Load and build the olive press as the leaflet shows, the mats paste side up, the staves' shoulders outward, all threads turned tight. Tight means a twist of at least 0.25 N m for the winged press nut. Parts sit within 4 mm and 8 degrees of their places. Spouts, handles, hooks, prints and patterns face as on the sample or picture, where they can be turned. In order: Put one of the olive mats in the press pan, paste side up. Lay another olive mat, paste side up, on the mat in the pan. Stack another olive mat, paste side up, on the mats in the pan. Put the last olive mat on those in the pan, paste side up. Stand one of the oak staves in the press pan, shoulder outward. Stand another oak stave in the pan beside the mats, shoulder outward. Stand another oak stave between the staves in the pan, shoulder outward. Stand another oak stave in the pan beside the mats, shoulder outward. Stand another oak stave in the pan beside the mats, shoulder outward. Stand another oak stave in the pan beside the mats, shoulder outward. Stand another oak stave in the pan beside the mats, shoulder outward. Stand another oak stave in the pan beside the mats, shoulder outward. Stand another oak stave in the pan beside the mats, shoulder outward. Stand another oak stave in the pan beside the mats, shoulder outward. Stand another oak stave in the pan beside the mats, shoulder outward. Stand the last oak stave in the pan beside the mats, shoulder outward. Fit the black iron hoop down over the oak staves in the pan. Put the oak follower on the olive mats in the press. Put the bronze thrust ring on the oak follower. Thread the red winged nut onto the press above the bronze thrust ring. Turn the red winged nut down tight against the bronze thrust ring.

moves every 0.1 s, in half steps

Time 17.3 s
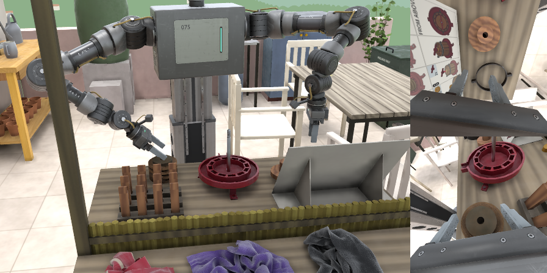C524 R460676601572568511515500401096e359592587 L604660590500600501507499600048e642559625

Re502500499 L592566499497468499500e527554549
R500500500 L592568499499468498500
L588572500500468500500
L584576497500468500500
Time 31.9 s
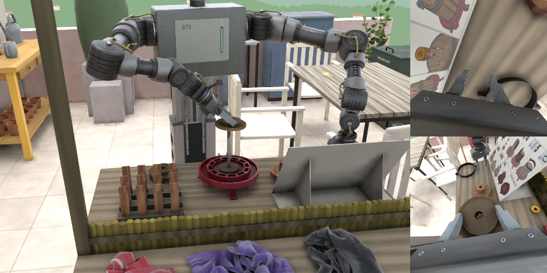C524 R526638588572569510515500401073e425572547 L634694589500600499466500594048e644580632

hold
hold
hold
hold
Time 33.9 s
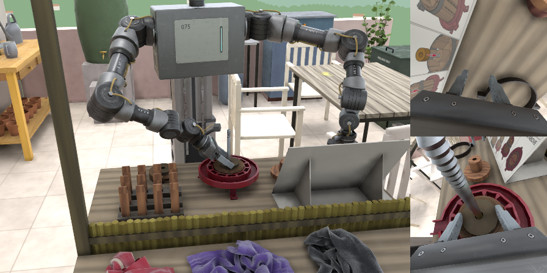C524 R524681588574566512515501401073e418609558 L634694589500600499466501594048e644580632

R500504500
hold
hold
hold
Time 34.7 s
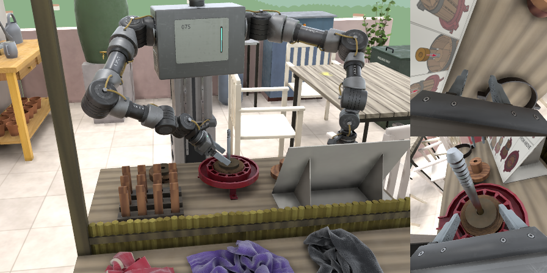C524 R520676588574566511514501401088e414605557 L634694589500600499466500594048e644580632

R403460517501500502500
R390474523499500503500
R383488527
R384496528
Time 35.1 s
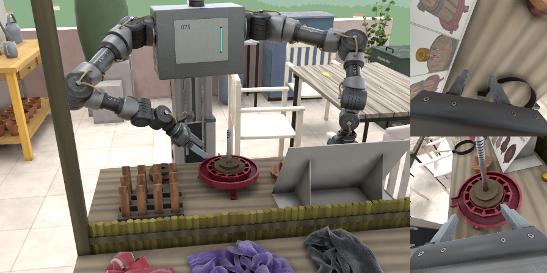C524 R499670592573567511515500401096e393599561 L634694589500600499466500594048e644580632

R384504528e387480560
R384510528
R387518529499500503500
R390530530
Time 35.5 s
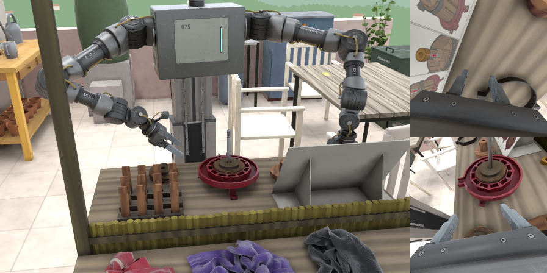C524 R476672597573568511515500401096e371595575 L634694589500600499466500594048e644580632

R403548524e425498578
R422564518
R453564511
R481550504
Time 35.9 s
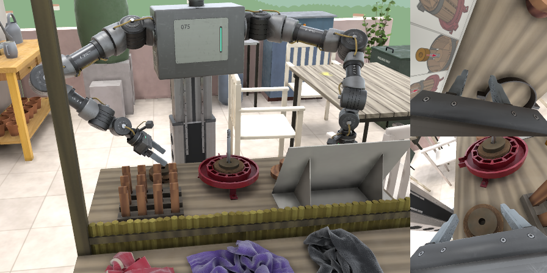C524 R460684602573568511515500401096e360596587 L634694589500600499466501594048e644580632

R500526500
R502510499
hold
hold
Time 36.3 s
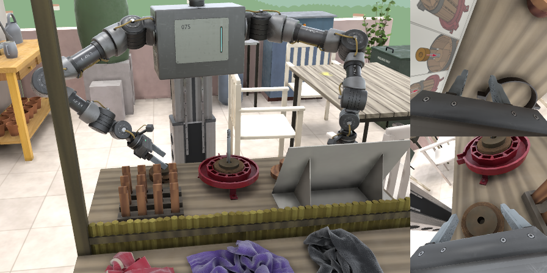C524 R460686602572568511515500401096e361598587 L634694589500600499466501594048e644580632

R500516500
R502532499499500503500
R502540499
R502534499
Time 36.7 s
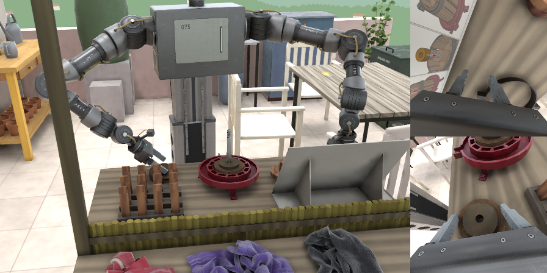C524 R460692601572569511515500401096e363601586 L634694589500600499466500594048e644580632

R501522502
hold
hold
R500500500500500500495
hold
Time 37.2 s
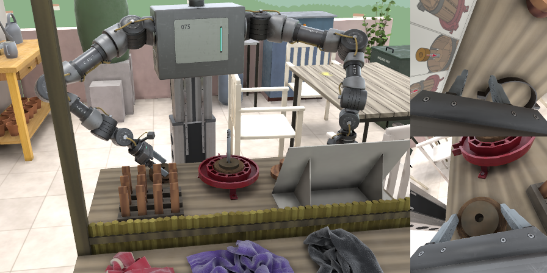C524 R460694602572569511515500401096e364603586 L634694589500600499466501594048e644580632

hold
R500500500500498500495
hold
R499498498500500500495
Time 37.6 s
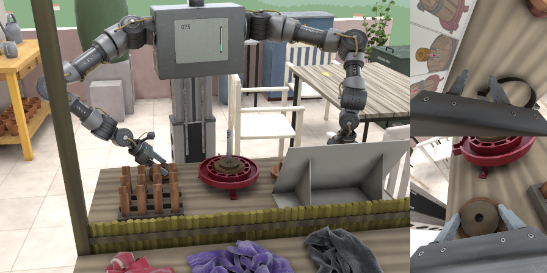C524 R460694602572569511516500401086e365603586 L634694589500600499466501594048e644580632

hold
R500500500500500500495
hold
R500500500500500500495
hold
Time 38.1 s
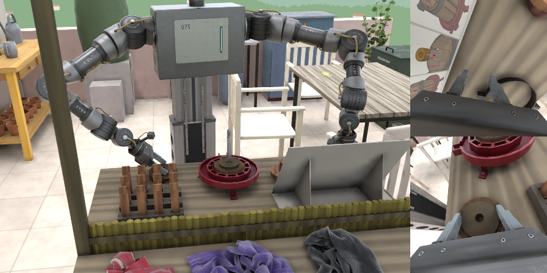C524 R460694602572569511515500401078e364603586 L634694589500600499466501594048e644580632

R500500500500500500495
hold
hold
R500484500500500500504
R503464498
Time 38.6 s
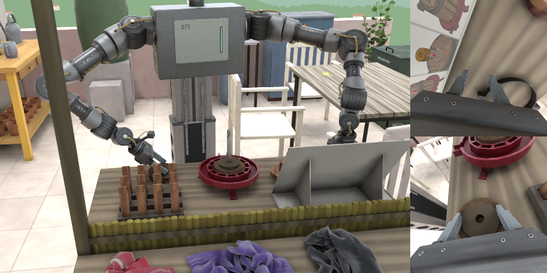C524 R460692601572569511515500401076e364602586 L634694589500600499466500594048e644580632

R519436489
R536418479
R556410469e518464459
R568414462e535468445
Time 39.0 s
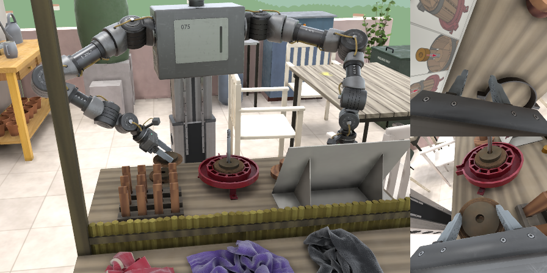C524 R466678598572569511515500401076e364596582 L634694589500600499466501594048e644580632

R576418460e549470437
R577420462e555470435
R578418466e563464433
R579418468e569456432
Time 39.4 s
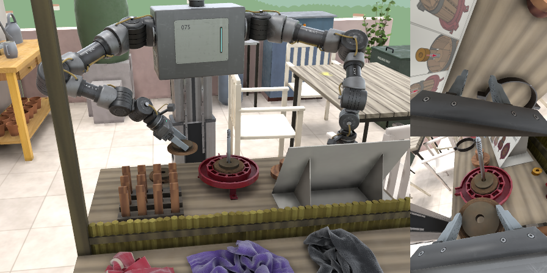C524 R484660589572569511515500401076e375589569 L634694589500600500466500594048e644580632

R581416471e577450434
R580418474e582442438
R582418482e588436441
R583420488e597432448
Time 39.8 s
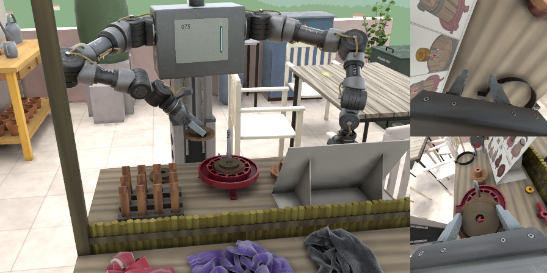C524 R500643584572569511515500401076e391578556 L634694589500600499466500594048e644580632

R591428500e609436452
R596442509e616448460
R598474517e620478471
R592506523e611508479
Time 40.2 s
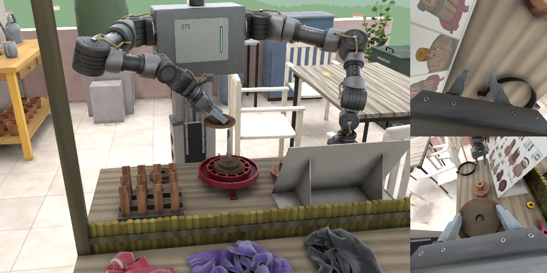C524 R520634586571569511515500401076e414568548 L634694589500600499466501594048e644580632

R560528516e572532493
R526532508e530534499
R504524502
hold
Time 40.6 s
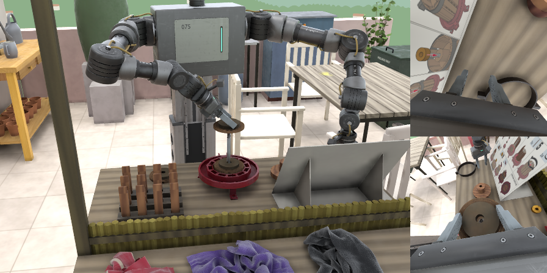C524 R525640588572569511515500401076e424573547 L634694589500600499466501594048e644580632

hold
hold
hold
R503506501
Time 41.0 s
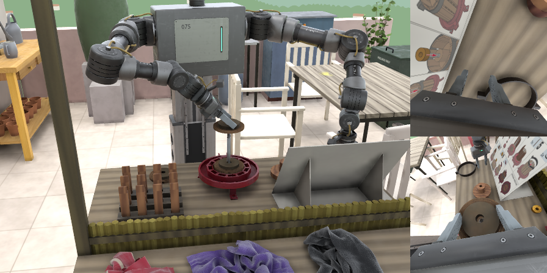C524 R526640588572569511515500401076e424574547 L634694589500600499466500594048e644580632

R503514501499500498500
R501528502
R500542500
R500566500
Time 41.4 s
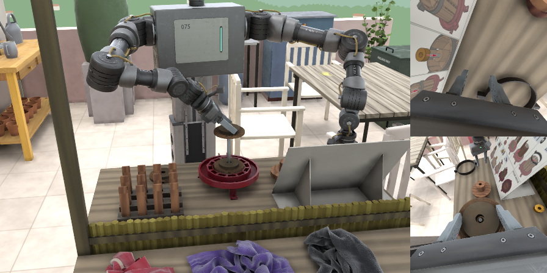C524 R526647588572568511515499401076e424580548 L634694589500600499466501594048e644580632

R500586500e493574516
R498600501
R498604501
R498590501
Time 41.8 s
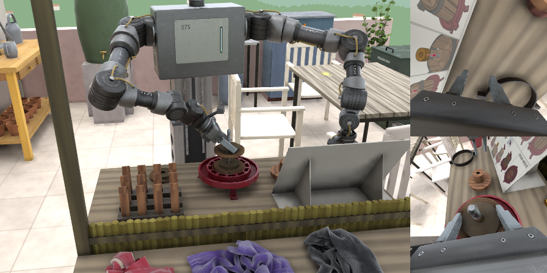C524 R526667588572568511515500401076e422596552 L634694589500600499466501594048e644580632

R497572499
R500550500
R500534500500500500512
R500516500
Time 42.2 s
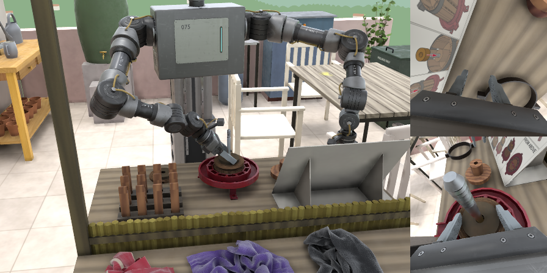C524 R526676588572568511515500401076e422605556 L634694589500600499466501594048e644580632

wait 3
R500500500
hold
hold
R496486500
R486472499
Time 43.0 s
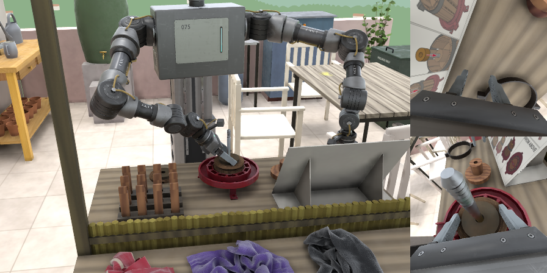C524 R526676588572568511515500401088e421605556 L634694589500600499466500594048e644580632

R463458501
R439452506500500500508e443460494
R415462513e419466504
R402482518500500500500e400482519
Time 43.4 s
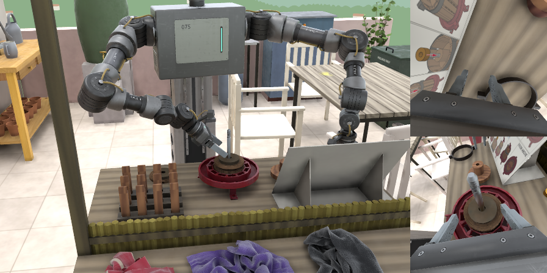C524 R515668589572568511515499401096e410598555 L634694589500600499466500594048e644580632

R395502522e390498534
R393510523e388502547
R394520525e389504556
R396524524e395500562
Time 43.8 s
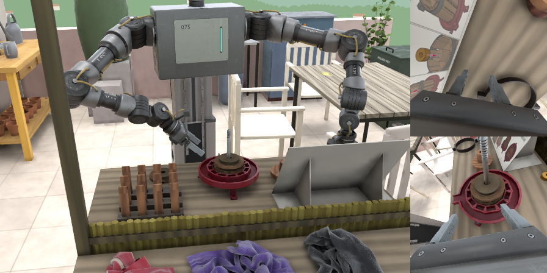C524 R493669594572569510515499401096e388598564 L634694589500600499466500594048e644580632

R397532526e401496565
R398536523
R402542523500502500500
R406548522
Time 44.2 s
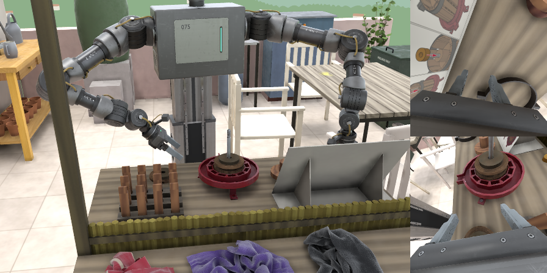C524 R475675598572569511515499401096e369597577 L634694589500600499466501594048e644580632

R419560520
R438566513
R465560507
R489544502
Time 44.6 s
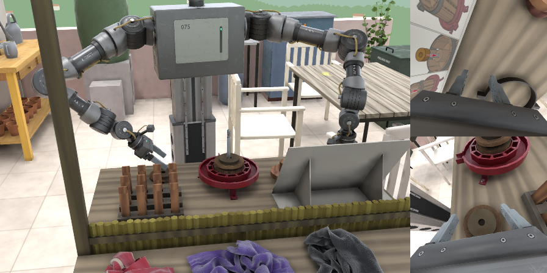C524 R460688602572568510514499401096e362599586 L634694589500600499466501594048e644580632

R500524500
hold
R500500500
hold
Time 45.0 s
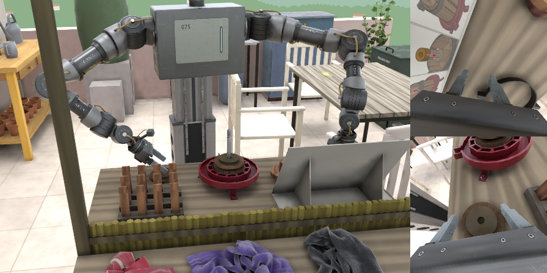C524 R460691602572568510514499401096e363601586 L634694589500600499466500594048e644580632

hold
R500516500e511506491
R497530499503498501500e516514491
R497540499e518522494
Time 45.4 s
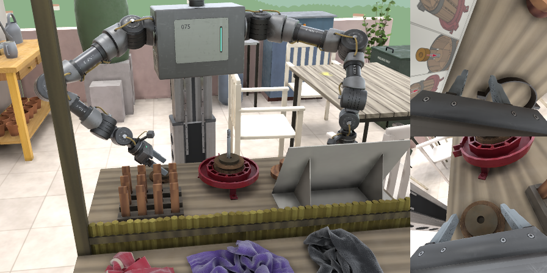C524 R460694602572569511515500401096e365602585 L634694589500600499466501594048e644580632

R498536501e513522499
R498522501e509514499
R500508500
hold
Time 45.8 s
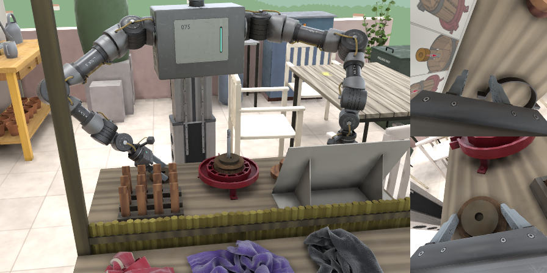C524 R459699602572569512515501401096e367605585 L634694589500600499466501594048e644580632

R502500499500500500495
R500500500
hold
hold
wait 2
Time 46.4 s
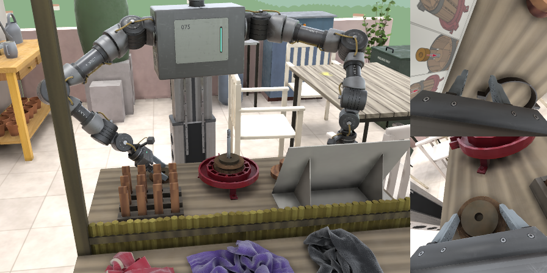C524 R459699602572569512515501401091e367605585 L634694589500600499466501594048e644580632

R500500500500500500495
hold
R500500500500500500495
hold
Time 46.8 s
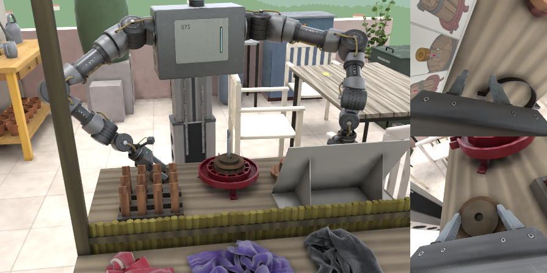C524 R459699602572569512515501401081e367605585 L634694589500600499466501594048e644580632

R500500500500500500495
hold
R500500500500500500495
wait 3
R500484500
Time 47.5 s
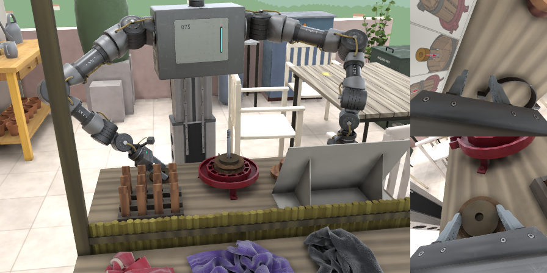C524 R459699602572569512515501401079e367605585 L634694589500600499466501594048e644580632

R503466498
R516440491
R529422486
R546412475
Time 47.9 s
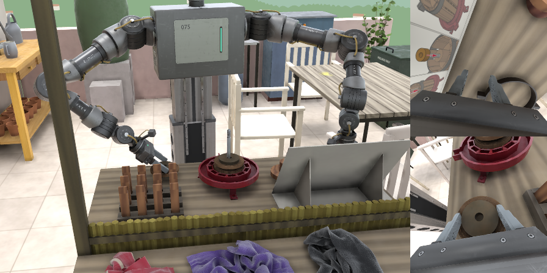C524 R462689600572569511515501401079e365600584 L634694589500600499466501594048e644580632

R558414468e521466460
R567416463e533468450
R569420464e542468445
R570420466e548466444
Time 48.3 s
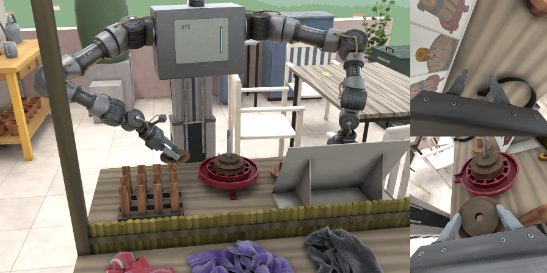C524 R475672593572569512515501401079e370593575 L634694589500600499466500594048e644580632

R570420468e553460441
R569420471e559456442
R570418473e566450443
R572418476e572444444
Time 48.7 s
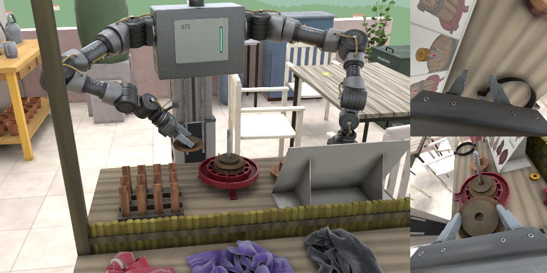C524 R487658587572569511515501401079e382584563 L634694589500600499466501594048e644580632

R571420479e575436447
R575420486
R579424493
R589434501
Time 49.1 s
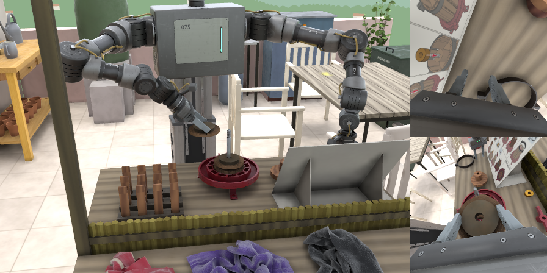C524 R502642584572569512515501401079e399571552 L634694589500600500466500594048e644580632

R594452510
R593484520e614482473
R583512523e603508482
R551530516e563530493
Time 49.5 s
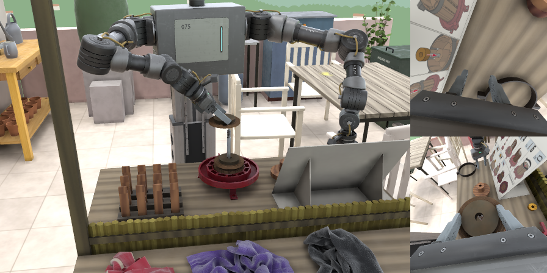C524 R521635586572569512515501401079e421567547 L634694589500600499466501594048e644580632

R520532507e526534501
R501520502
hold
hold
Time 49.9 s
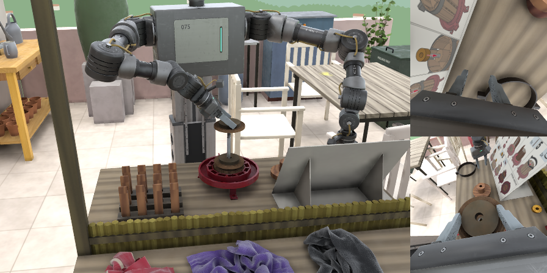C524 R525640587572569511515501401079e425572547 L634694589500600499466501594048e644580632

hold
hold
hold
R497506499
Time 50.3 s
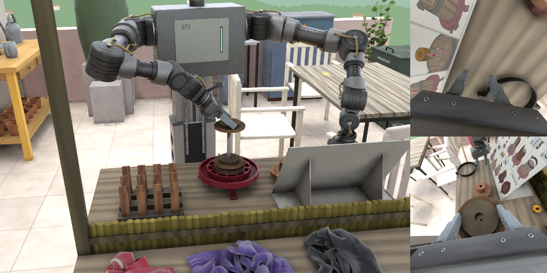C524 R525640588572569511515501401079e425572547 L634694589500600499466500594048e644580632

R496516500
R498526501
R500536500
R500554500
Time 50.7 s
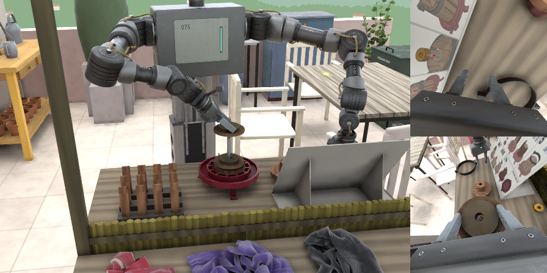C524 R525645588572569512515501401079e424577547 L634694589500600499466501594048e644580632

R498574501
R498588501e491578517
R497592499e493576520
R500580500e495564519
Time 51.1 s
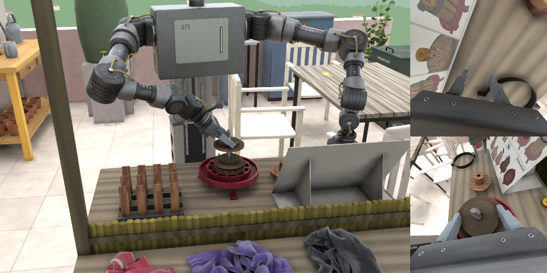C524 R525661588572569512515501401079e423591550 L634694589500600499466501594048e644580632

R498562501e496550516
R498542501e498534513
R500528500500500500510e498522508
R500514500500500500509e500510504
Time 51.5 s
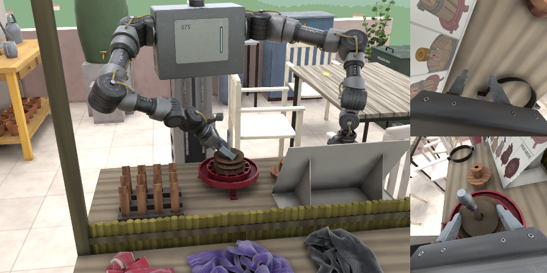C524 R525671588572569512515501401083e422599553 L634694589500600499466501594048e644580632

Re501504502
hold
hold
hold
R495486499
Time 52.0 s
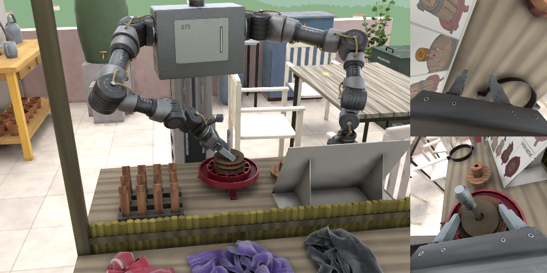C524 R525672588572569512515501401088e422600553 L634694589500600499466501594048e644580632

R486470496499500503500
R465452488496502514500
R444444480495502526460
R426446469495502535460e512370470
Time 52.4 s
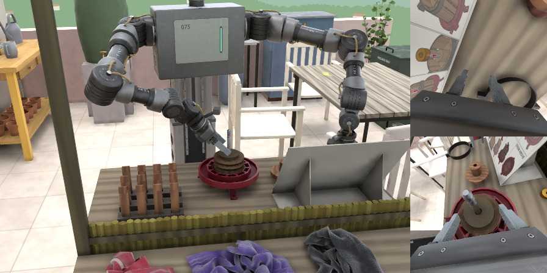C524 R519664586566575510514500401088e421588550 L634694589500600499466501594048e644580632

R415456462495502540460e512366477
R407466457494502541460e508376486
R404472454494500541460
R403480453494500541467
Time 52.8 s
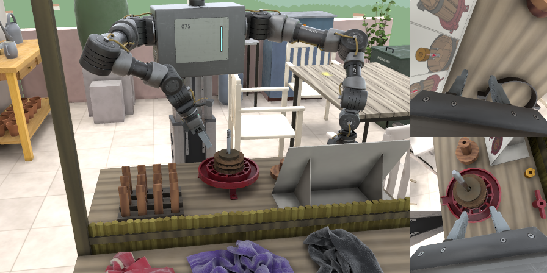C524 R501656577544590506513500401042e422564547 L634694589500600499466500594048e644580632

R402486451494502541500
R400498452495502542500
R400510452496502541500e510454506
R409530456495502540500e522486501
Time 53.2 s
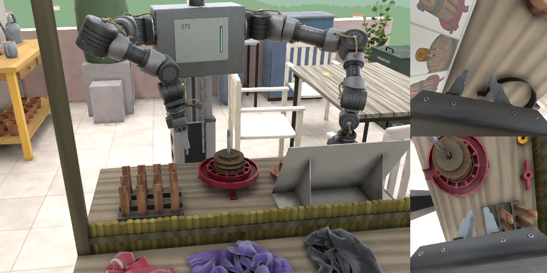C524 R481655568518598502512500401024e421552548 L634694589500600499466501594048e644580632

R425546463493502536500e520524495
R455550478496500525500e519544493
R479544492
R495524499500500504500
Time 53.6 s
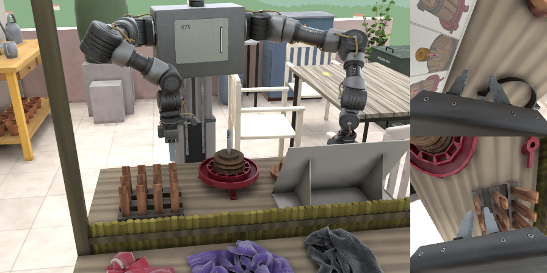C524 R471664563501600500512500401024e424558547 L634694589500600499466500594048e644580632

hold
hold
hold
hold
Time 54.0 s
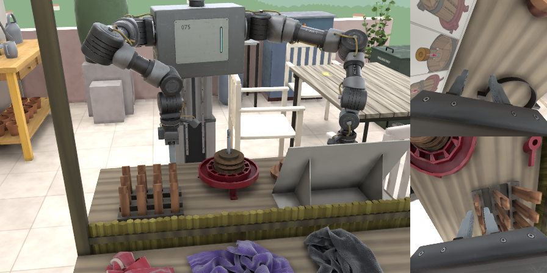C524 R471665563500600500511500401024e425559547 L634694589500600499466501594048e644580632

R499518503
R499534505
R499542505e501546497
R500538500e491550501
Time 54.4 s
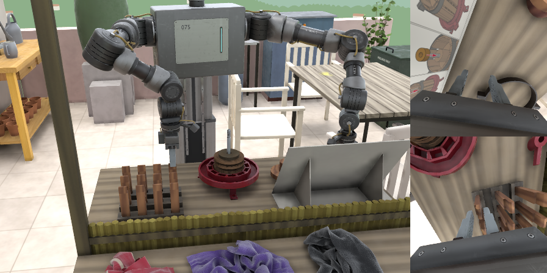C524 R471670564500600500511500401024e425564546 L634694589500600499466501594048e644581632

R500524500e489540502
Re497518502
R498502501
R500498500500502500476
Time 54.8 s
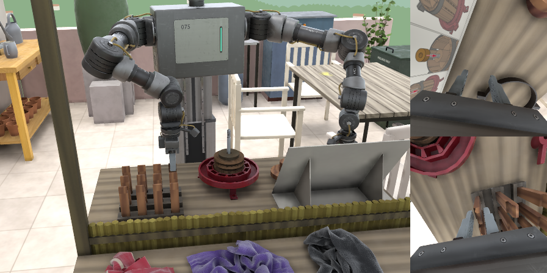C524 R471674563500600500511500401024e424569547 L634694589500600499466500594048e644580632

hold
R500500500
hold
hold
